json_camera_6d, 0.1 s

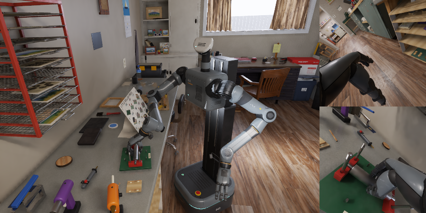R -152 295 1264, 4 92 40, -99 7 -8, 26, tips 17 26 124, 25 68 125, 6 68 124, -14 67 121. L 351 489 1168, 4 91 41, 33 -40 85, 96, tips 17 13 122, 29 -106 123, 6 -107 125, -18 -107 121. Base. Camera 1568, -4 -91 -41
{"right": {"position": [-0.152, 0.295, 1.264], "rotation": [0.104, 0.393, -0.914, -0.994, 0.074, -0.082], "gripper": 0.026, "thumb": [0.017, 0.026, 0.124], "index": [0.025, 0.068, 0.125], "middle": [0.006, 0.068, 0.124], "ring": [-0.014, 0.067, 0.121]}, "left": {"position": [0.351, 0.489, 1.168], "rotation": [-0.942, -0.106, 0.319, 0.334, -0.400, 0.853], "gripper": 0.096, "thumb": [0.017, 0.013, 0.122], "index": [0.029, -0.106, 0.123], "middle": [0.006, -0.107, 0.125], "ring": [-0.018, -0.107, 0.121]}, "base": [0.000, 0.000, 0.000]}

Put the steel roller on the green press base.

{"right": {"position": [-0.152, 0.294, 1.264], "rotation": [0.105, 0.392, -0.914, -0.994, 0.073, -0.082], "gripper": 0.010, "thumb": [0.020, 0.058, 0.112], "index": [0.024, 0.050, 0.119], "middle": [0.006, 0.059, 0.121], "ring": [-0.014, 0.062, 0.119]}, "left": {"position": [0.351, 0.488, 1.168], "rotation": [-0.942, -0.107, 0.319, 0.335, -0.399, 0.854], "gripper": 0.096, "thumb": [0.017, 0.013, 0.122], "index": [0.029, -0.106, 0.123], "middle": [0.006, -0.107, 0.125], "ring": [-0.018, -0.107, 0.121]}, "base": [0.000, 0.000, 0.000]}
